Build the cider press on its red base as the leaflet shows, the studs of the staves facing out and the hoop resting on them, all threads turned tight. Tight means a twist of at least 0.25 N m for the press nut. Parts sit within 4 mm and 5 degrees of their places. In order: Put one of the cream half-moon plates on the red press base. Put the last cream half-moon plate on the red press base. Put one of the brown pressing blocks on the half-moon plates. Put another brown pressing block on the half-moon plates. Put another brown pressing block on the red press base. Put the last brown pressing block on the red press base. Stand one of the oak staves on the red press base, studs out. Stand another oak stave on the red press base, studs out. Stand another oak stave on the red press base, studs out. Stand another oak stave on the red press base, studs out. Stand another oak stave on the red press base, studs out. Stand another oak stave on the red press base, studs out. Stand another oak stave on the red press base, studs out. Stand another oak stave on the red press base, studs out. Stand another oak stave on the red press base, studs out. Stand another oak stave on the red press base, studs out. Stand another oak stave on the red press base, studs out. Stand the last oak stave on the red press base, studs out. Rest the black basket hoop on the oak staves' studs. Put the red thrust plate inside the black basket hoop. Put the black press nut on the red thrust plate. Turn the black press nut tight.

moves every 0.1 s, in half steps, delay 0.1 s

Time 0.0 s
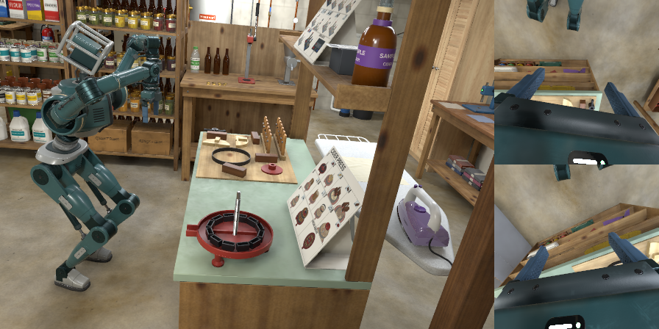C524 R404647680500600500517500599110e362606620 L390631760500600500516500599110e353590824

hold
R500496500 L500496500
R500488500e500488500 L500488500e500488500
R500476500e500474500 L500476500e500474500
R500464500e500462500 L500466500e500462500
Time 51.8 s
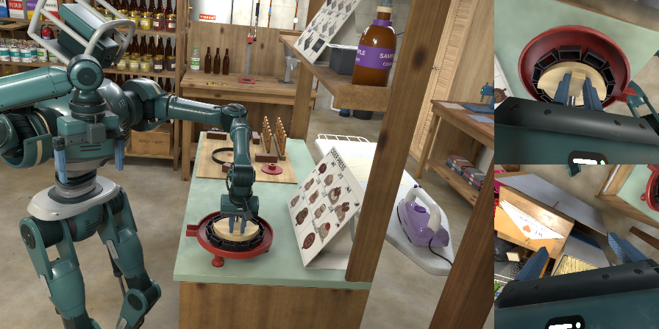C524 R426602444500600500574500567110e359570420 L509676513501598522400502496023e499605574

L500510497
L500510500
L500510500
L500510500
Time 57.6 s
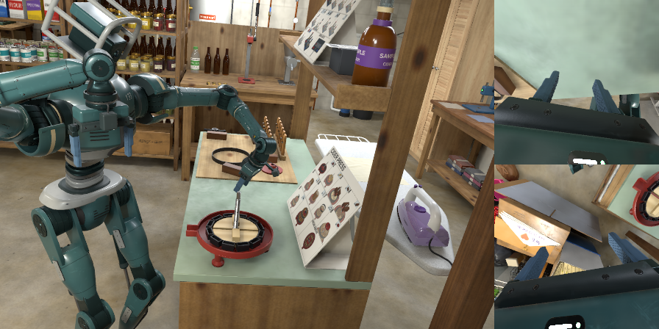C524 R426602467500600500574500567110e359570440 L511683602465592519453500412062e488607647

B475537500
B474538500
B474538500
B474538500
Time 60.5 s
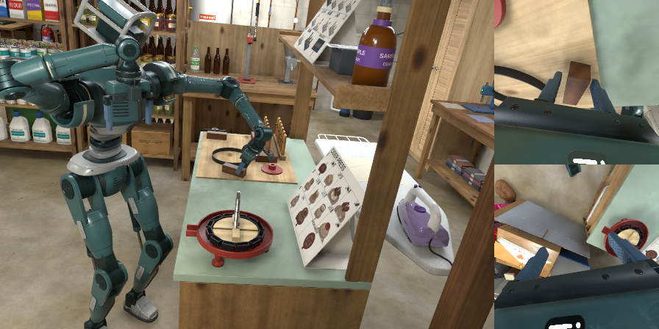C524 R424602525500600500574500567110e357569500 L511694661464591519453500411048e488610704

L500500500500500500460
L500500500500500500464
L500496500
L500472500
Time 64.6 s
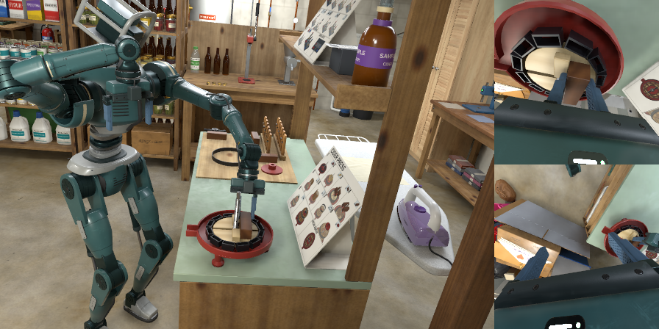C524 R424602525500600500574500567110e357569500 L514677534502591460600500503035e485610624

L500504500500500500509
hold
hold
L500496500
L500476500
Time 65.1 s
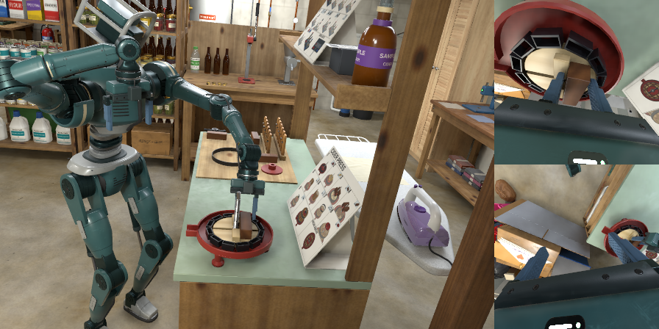C524 R424602525500600500574500567110e357569500 L514678534502591460600499503044e485610624

L501454506500502500500e511464508
L502458527503508500500
L505476556506514499503
L509492594508522499500
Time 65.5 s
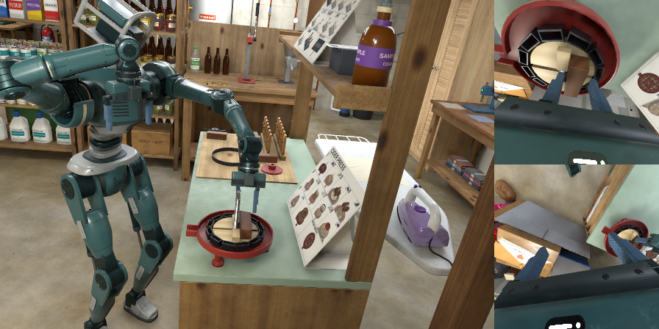C524 R424602525500600500574500567110e357569500 L514671536501592460600499501044e487605627

L511498621511530498500
L512500634514534498500
L512502637516534499500
L512502637514534498500
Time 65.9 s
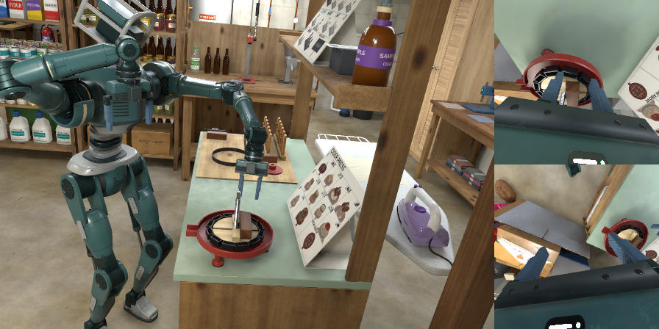C524 R424602525500600500574500567110e357569500 L517670560495595468598498481047e496600647

L514502638514536495503
L515502639514536495500
L515502639514536495503
L515502639515534494500
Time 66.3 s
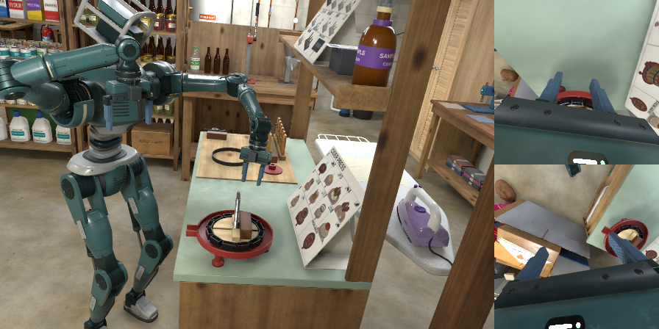C524 R424602525500600500574500567110e357569500 L520670589492597479590499457050e498597669

L517502638513534492500
L518502639512536491500
L518502639512536491503e471494591
L517500638513534490500e464494591
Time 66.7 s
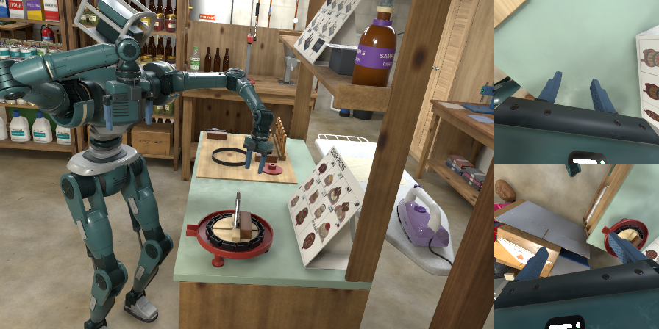C524 R424602525500600500574500567110e357569500 L523670618493599490576499435053e495597690

L518500636511534488500e458500589
L519500637508534489500
L519502637508534489500
L519502634510534487500
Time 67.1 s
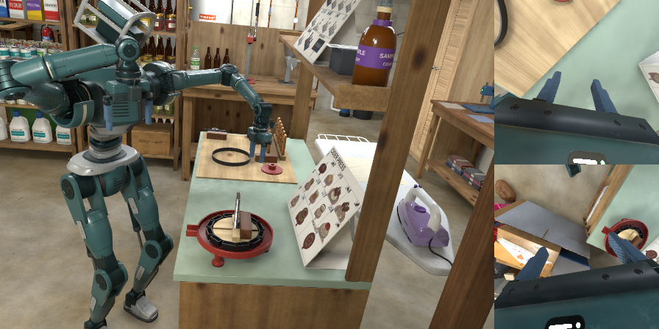C524 R424602525500600500574500567110e357570500 L527670647499600498558499418056e485597709

L519500632508534486504
L519500634505534486500
L519500634505534486500
L520500633506534485500
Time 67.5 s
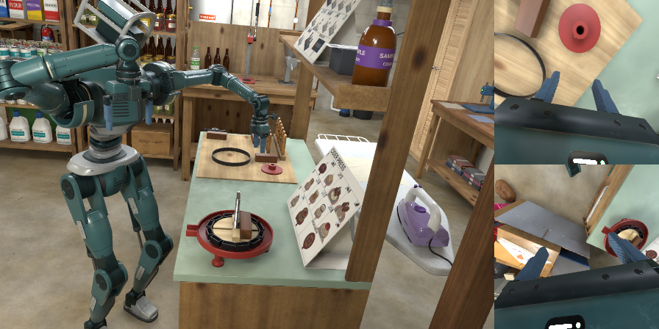C524 R424602525500600500574500567110e357570500 L530670676509600502535499406060e471602726

L521504626505532486500
L516524605504526488500e450524527
L511542576502520491503
L507554540
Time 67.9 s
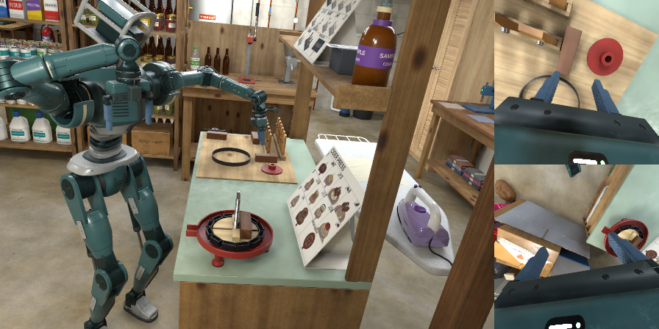C524 R424602525500600500574500567110e357570500 L534672702518598502513500401060e457607735

L502554517501504498500
L500534503
hold
hold
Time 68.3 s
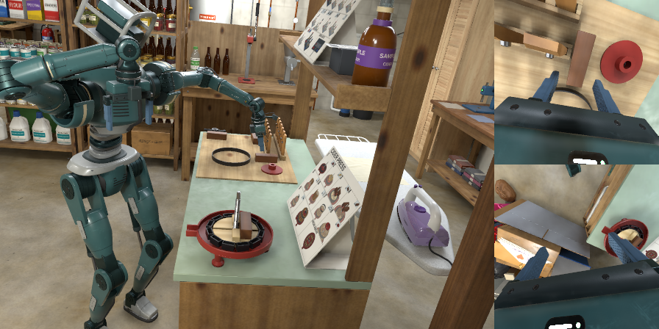C524 R424602525500600500574500567110e357569500 L535682708520598501508500400063e456608735

hold
hold
hold
L498524499501502498500
L497548498
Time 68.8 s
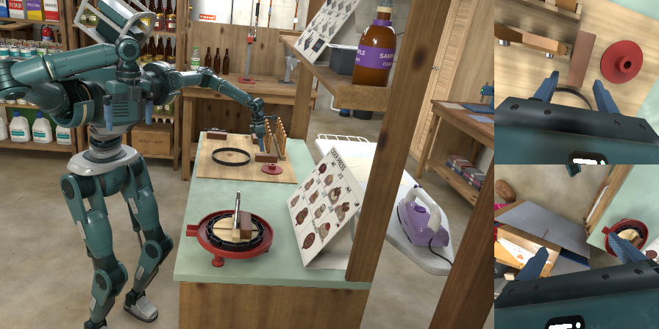C524 R424602525500600500574500567110e357569500 L535683708521598501508500400063e456608735

L498558499500502500500
L500550500500502500460
L500528500500502500460
L497510500500500500460
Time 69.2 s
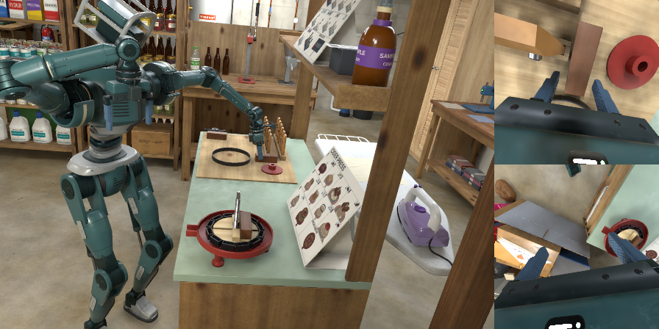C524 R424602525500600500574500567110e357569500 L534694708521598502506501400056e460606733

L498500499498500499460
L500500500500500500460
L500500500500500500490
L500496500500500500490e500494503
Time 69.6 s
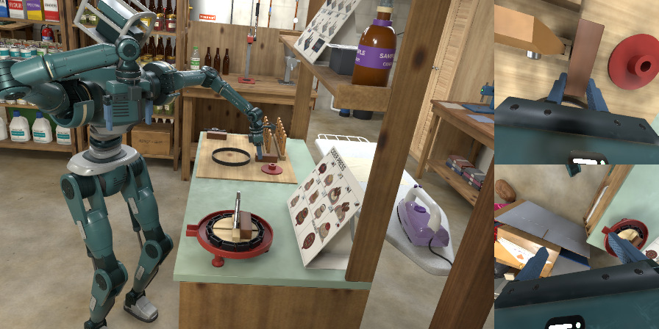C524 R424602525500600500574500567110e357569500 L534694708521598501506500400035e460606733

L500472500500500500490e490496507
L499444494e480498513
L494418481500504500500
L488408463500510500500
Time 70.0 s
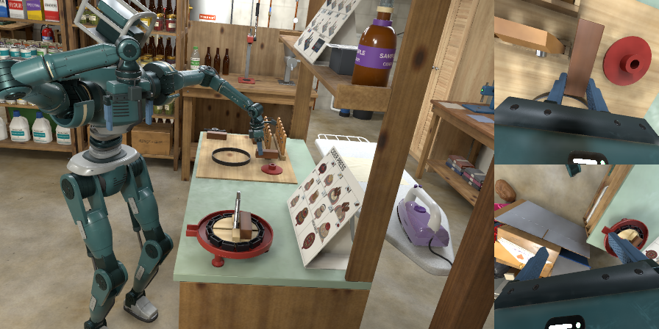C524 R424602525500600500574500567110e357569500 L534686707521598501506500400035e458606734

L479422432500518500500
L469448404500524500500
L463474387500528500500
L460492380500530500500
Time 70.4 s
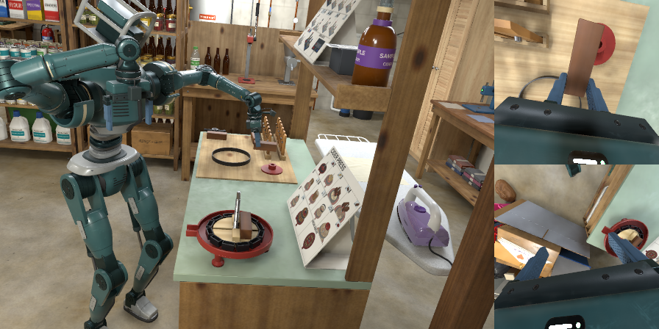C524 R424602525500600500574500567110e357569500 L529672691521598499492500400035e456605736

L460500377499532502500
L458500376499532502500
L457500378499530502500
L457500378500530500500
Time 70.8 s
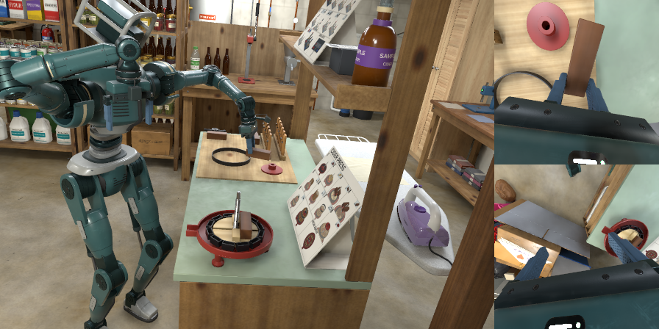C524 R424602525500600500574500567110e357569500 L520672665520598494469501405035e465604730

Re500500500 L459500379498532499500e566484439
L457498378497532500500
L459498379499530502500
L456502379500530500500
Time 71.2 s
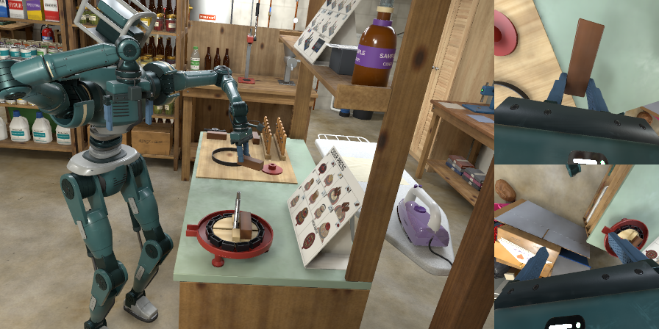C524 R424602525500600500574500567110e357569500 L512672639518598489448500414035e479601718

L459500379498532499500
L459498379499532502500e551488393
L459498379499532502500e543488390
L460498377498530499500e533494382
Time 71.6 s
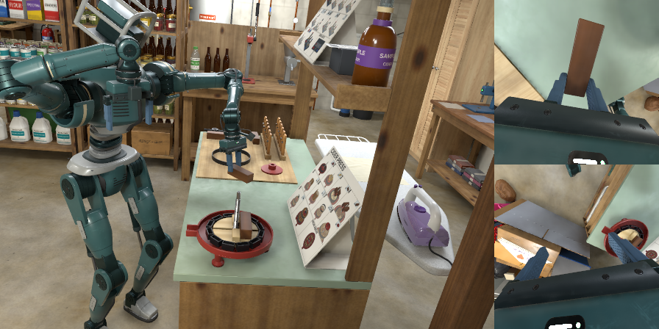C524 R424602525500600500574501567110e357569500 L503672612515598486430500429035e492599696

L459500379498530499500e524500385
L459498379498532499500e514500385
L459498379498532499500
L459498379498530499500
